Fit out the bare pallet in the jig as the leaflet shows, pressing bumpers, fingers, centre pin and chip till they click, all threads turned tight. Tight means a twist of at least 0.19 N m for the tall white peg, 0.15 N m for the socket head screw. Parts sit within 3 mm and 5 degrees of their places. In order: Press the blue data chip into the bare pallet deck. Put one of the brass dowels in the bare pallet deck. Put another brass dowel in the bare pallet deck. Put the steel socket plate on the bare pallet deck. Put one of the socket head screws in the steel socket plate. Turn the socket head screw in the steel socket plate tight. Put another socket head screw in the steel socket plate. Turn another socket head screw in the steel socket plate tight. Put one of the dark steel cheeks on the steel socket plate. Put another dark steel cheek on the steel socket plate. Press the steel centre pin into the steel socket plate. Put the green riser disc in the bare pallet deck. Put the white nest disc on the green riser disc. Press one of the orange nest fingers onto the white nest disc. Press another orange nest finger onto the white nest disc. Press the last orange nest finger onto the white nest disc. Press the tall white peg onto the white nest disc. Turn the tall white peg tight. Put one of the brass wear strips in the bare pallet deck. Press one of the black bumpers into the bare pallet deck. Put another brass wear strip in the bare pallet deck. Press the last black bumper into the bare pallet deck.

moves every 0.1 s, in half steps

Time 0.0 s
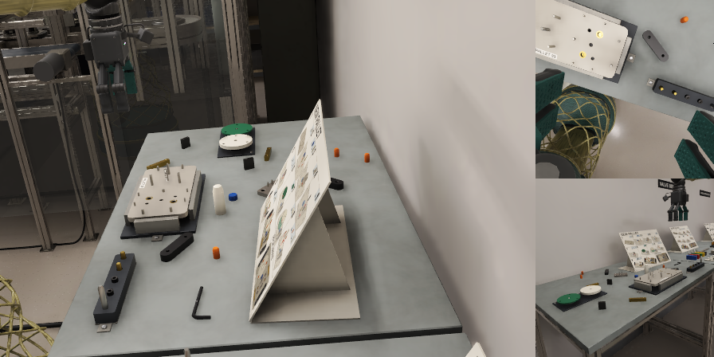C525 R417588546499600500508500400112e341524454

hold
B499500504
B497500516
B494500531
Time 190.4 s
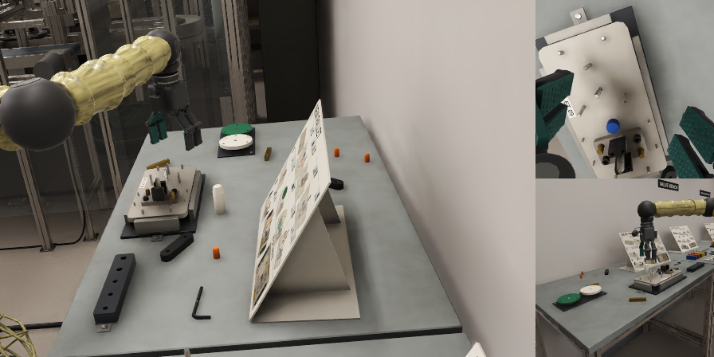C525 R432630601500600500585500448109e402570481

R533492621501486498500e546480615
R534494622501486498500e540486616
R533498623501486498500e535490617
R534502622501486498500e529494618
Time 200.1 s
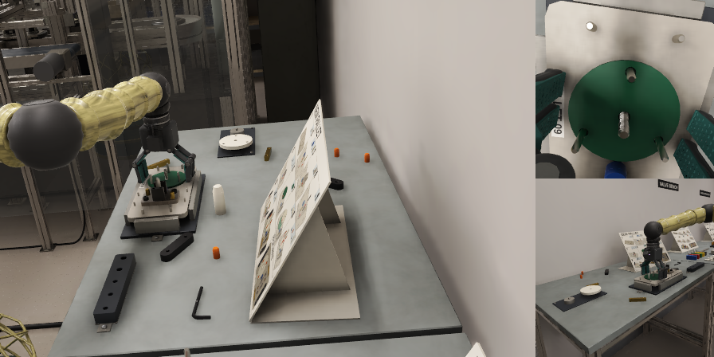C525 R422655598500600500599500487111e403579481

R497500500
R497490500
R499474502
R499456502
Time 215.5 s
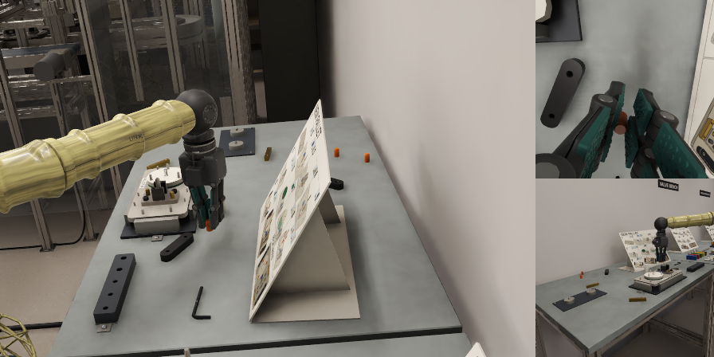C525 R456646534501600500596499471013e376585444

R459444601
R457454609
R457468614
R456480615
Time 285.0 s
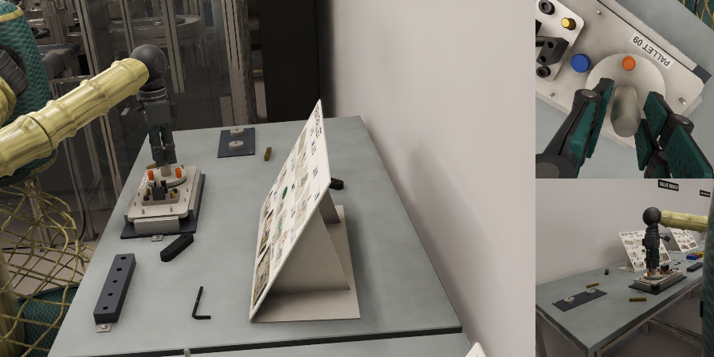C525 R422639599500600500466500594034e346605509

R500500500500586500500
R500500500500600500500
R499500502502602501500
R500500503502602501500
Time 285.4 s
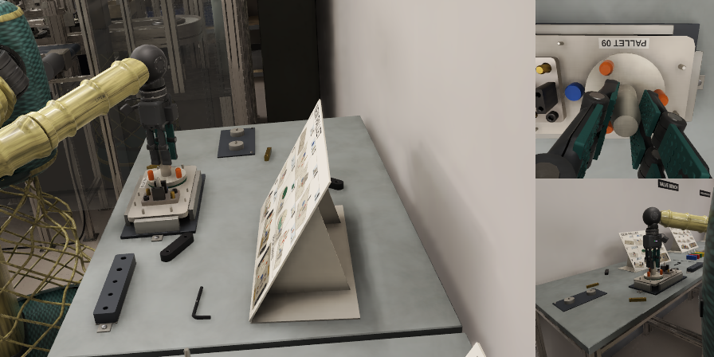C525 R422639599500600500525500597024e345605509

R499500504500602500500
R499500504501602498500
R499498504501602498500
R501498506501600498500
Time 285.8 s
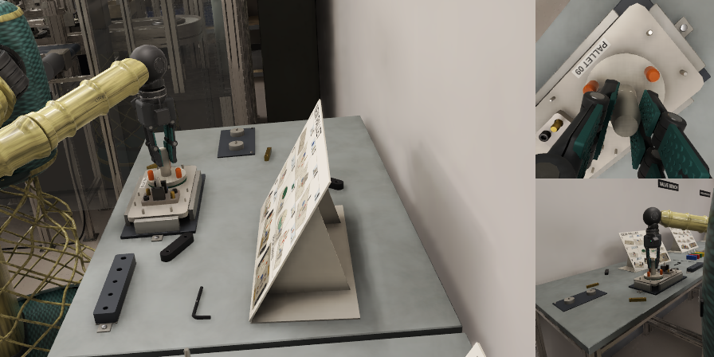C525 R422639599499600500585501552024e345605509

R501498506501600498500
R501498506501602498500
R503498507501602498500
R503498507501602498500
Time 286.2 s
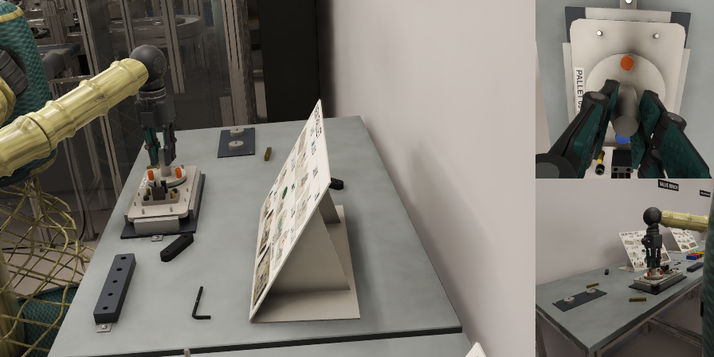C525 R422639599499600500595501470024e345605509

R503498507501602498500
R503498507501602498500
R504498505501602498500
R504498505501602498500
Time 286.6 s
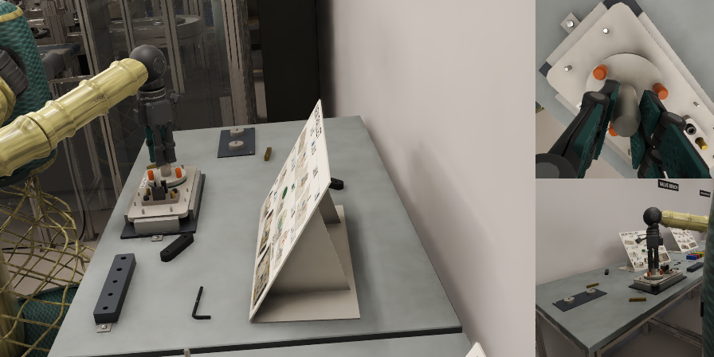C525 R422639599499600500548500412024e345605509

R505498506501602498500
R504498505501602498500
R505498503501602498500
R505498503500602497500
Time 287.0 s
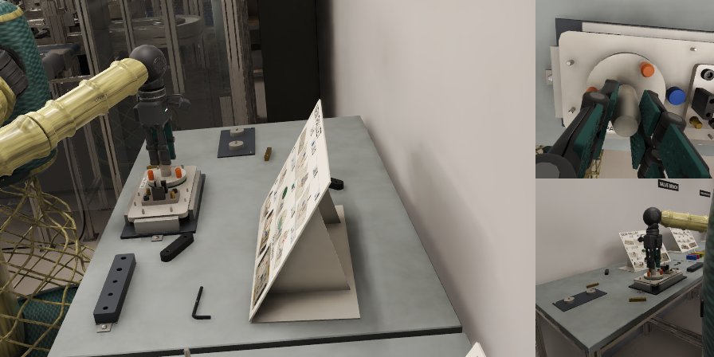C525 R422639599499600500483500401024e345605509

R505498503500602497500
R505498503500602497500
R503498502501602498500
R503498502501602498500
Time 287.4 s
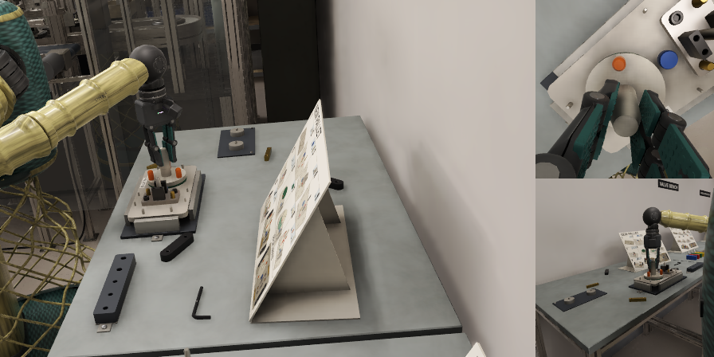C525 R422639599499600500414499449024e346604509

R502498501501602498500
R502498501501602498500
R502498501501582498500
R500498503500544497500
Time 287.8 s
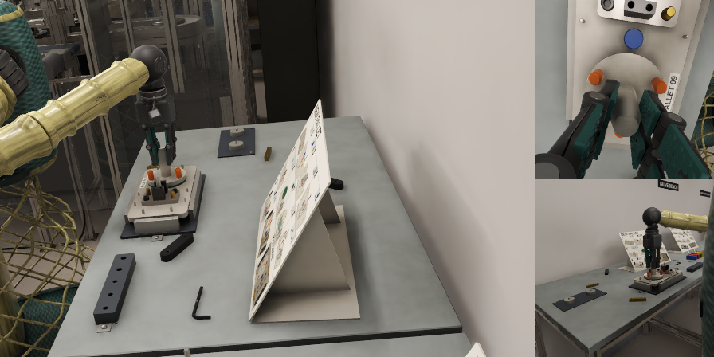C525 R422639599500600500401500516024e346604509

R499498502
R500498503500502500500
hold
hold
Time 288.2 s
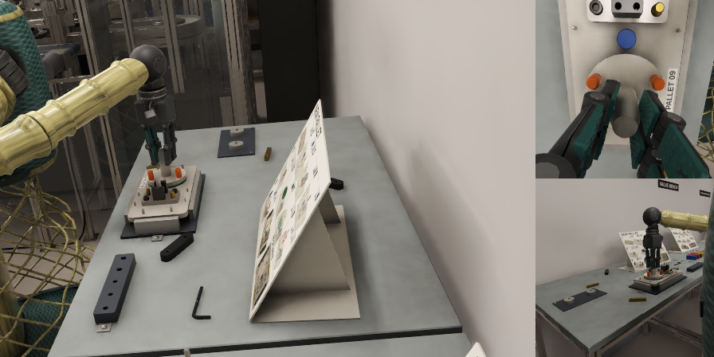C525 R422639599500600500403500523023e346604509

R500498503500458500510
R499498502500414500500
R499498502500396500500
R499498502500396500500
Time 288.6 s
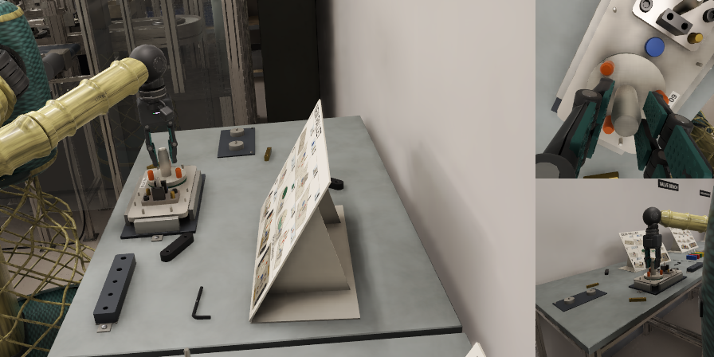C525 R422639599500600500407500463033e345604509

R500498500498398499500
R500500500498398499500
R499500502500398500500
R499500502500398500500
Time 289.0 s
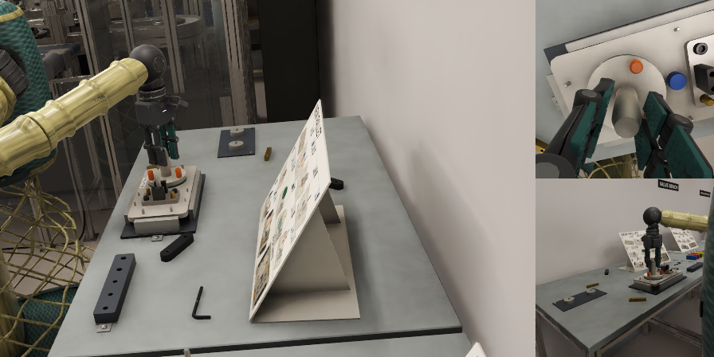C525 R422639599500600500459500409033e345605509

R500500500500410500500
R500500500498448499500
hold
R499498502
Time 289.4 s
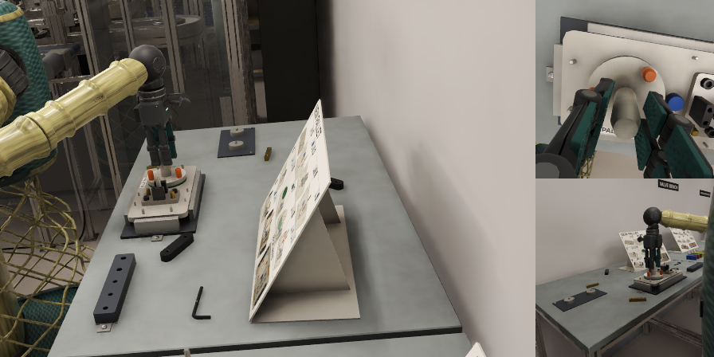C525 R422639599501600500490500400033e345605509

hold
R499500502500500500467
R499500502
hold
hold
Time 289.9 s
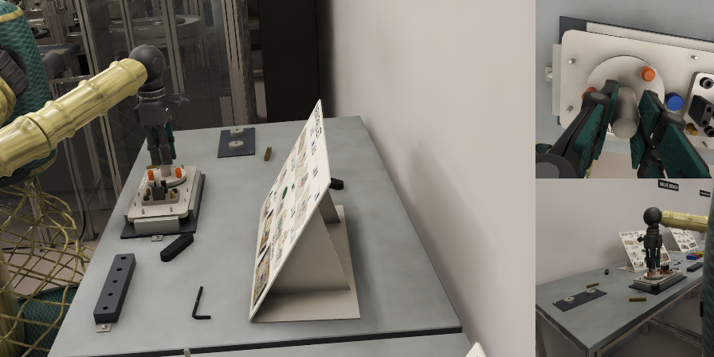C525 R422639599501600500490500400023e345605509

R499498504500512500500
R499498504502550501500
R500498503502586501500
R500498503500602500500
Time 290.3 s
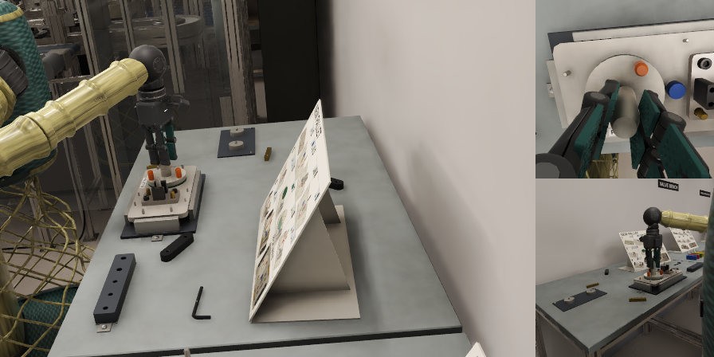C525 R422639599500600500459500409023e345605509

R500498503500598500500
R500498503501564498500
R500498503501526498500
hold
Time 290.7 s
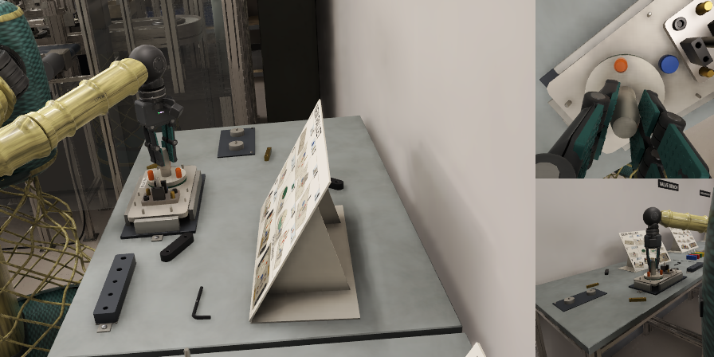C525 R422639599500600499423500436022e345605509

hold
R500498503500504500540
R500498503500504500540
R500498503501504498540
R500498503501504498540
R500498503500504500540
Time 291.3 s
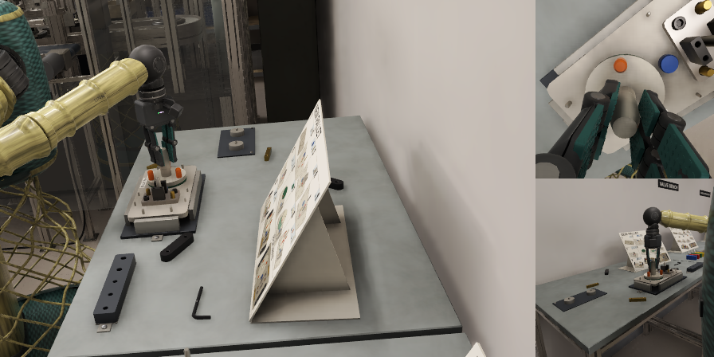C525 R422639599500600499422500437027e345605509

R500498503500502500540
R499500502500500500539
hold
hold
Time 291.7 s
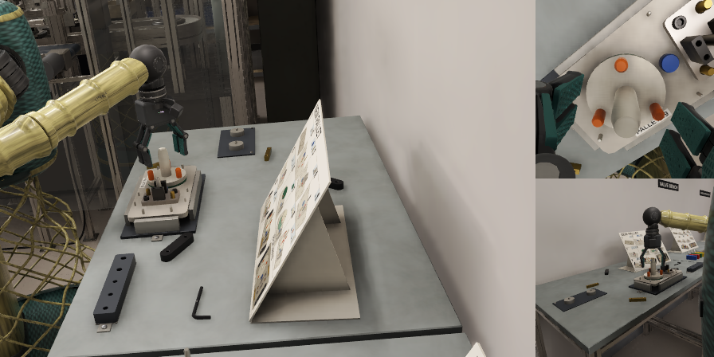C525 R422639599500600499422500437088e346605509

hold
R502494504
R510474510500496500500
R522452518500488500500
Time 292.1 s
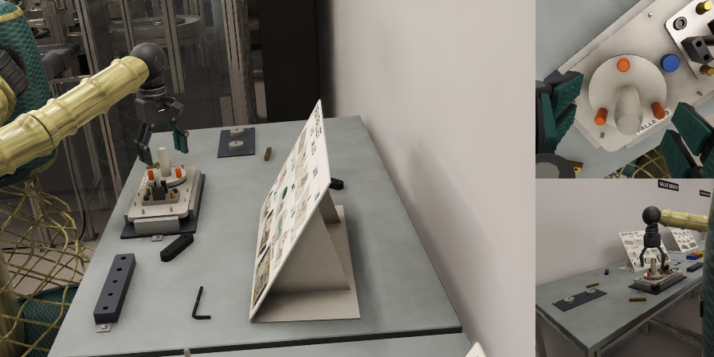C525 R423636600500600500423500437087e347604510

R545440537500482500500
R566438556500478500500
R585450570500476500500
R597464578500474500500
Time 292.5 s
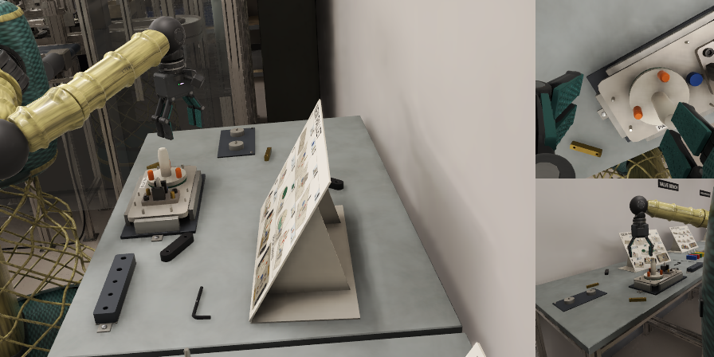C525 R436624611500600500434500425087e367594516

R601480583500472500500
R602492584501472498500
R603508582500472497500
R602524581500474497500e595464574
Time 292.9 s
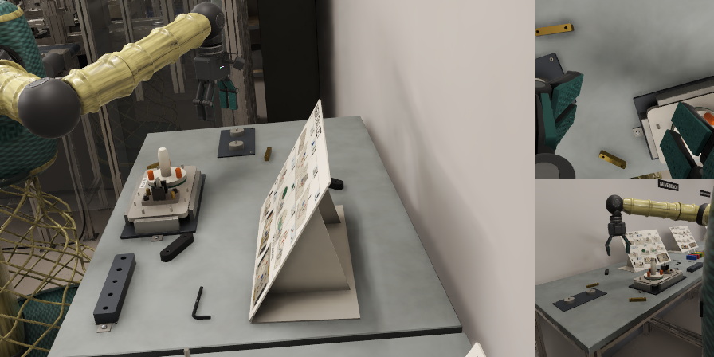C525 R456622626499600500448499414087e391581531

R599540579501474498500
R592556574502472497500
R583574566501472496500
R572588558501474496500e558510560
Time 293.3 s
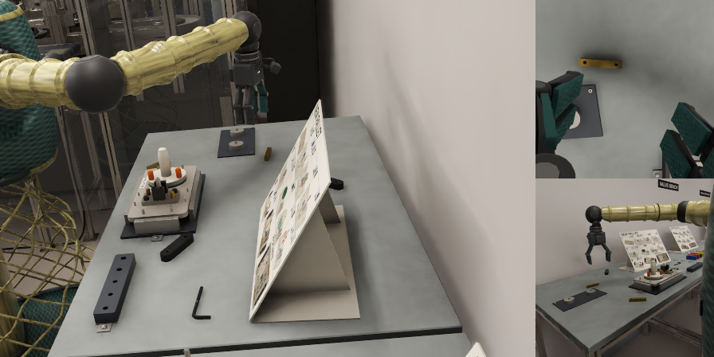C525 R479634645499600500469499405087e408576547

R555596543501476498500e546520549
R537594528501478498500e532526535
R520578514501482496500
R508558506501488496500
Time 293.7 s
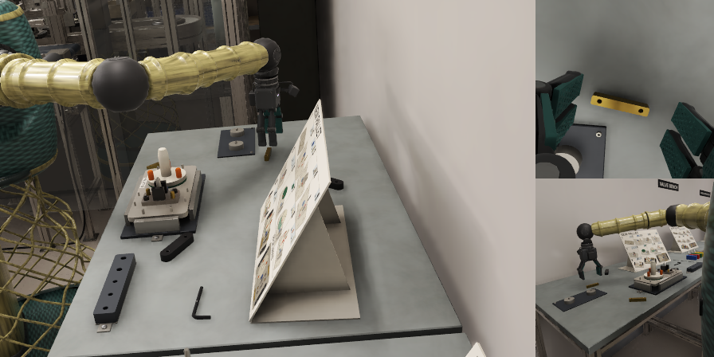C525 R487651652499600500484499401087e416581556

R500530503
R499510502501498498500
hold
hold
